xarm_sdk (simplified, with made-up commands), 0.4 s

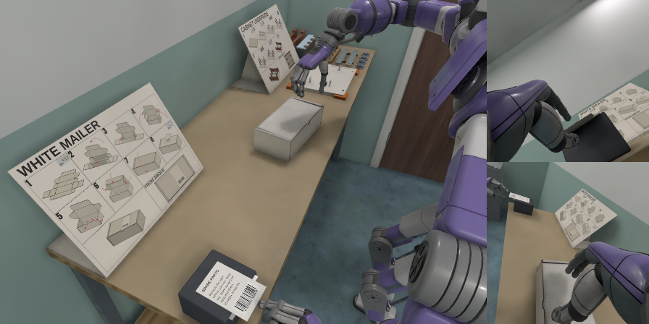R 435 -135 991, -8 13 -99, 61 79 5, 63, tips 15 8 124, 21 85 126, 4 86 125, -13 86 122. L 311 521 870, 97 -7 -24, -24 2 -97, 14, tips 15 -26 125, 15 -67 125, 7 -44 74, -10 -40 66. Base. Camera 228 787 1455, 34 -70 -63, -90 -43 -1
right.set_servo_cartesian([435.4, -134.6, 991.4, 177.0, -8.3, 142.4])
right.set_gripper_position(558)
right.move_thumb(15.2, 7.7, 124.2)
right.move_index(20.8, 85.5, 125.5)
right.move_middle(4.3, 86.0, 125.2)
right.move_ring(-12.6, 85.7, 121.9)
left.set_servo_cartesian([311.3, 521.0, 869.9, -103.9, -0.2, -94.4])
left.set_gripper_position(126)
left.move_thumb(14.7, -26.0, 124.5)
left.move_index(15.3, -66.8, 125.3)
left.move_middle(6.6, -43.5, 74.1)
left.move_ring(-10.0, -40.1, 65.9)
base.move(0.0, 0.0, 0.0)

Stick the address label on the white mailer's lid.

right.set_servo_cartesian([435.5, -134.6, 991.4, 177.0, -8.3, 142.4])
right.set_gripper_position(561)
right.move_index(20.8, 85.9, 125.5)
right.move_middle(3.5, 86.0, 125.1)
right.move_ring(-12.5, 85.9, 121.9)
left.set_servo_cartesian([339.7, 519.0, 871.8, -104.0, -0.2, -94.4])
left.set_gripper_position(127)
left.move_thumb(14.5, -26.0, 124.5)
left.move_index(15.2, -67.1, 125.3)
left.move_middle(6.5, -43.7, 73.9)
left.move_ring(-9.8, -40.2, 65.4)
base.move(0.2, -0.2, 0.0)
